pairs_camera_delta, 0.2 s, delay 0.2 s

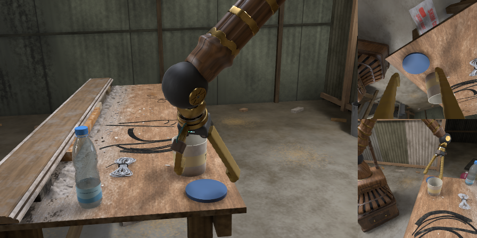R 76 143 892, 20 66 72, -94 -7 32, 131. Camera 462, -3 -96 -29

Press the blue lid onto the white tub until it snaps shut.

position x=+0 y=+11 z=+4 rotation rx=-0.3 ry=-0.1 rz=+0.0 grip=+3
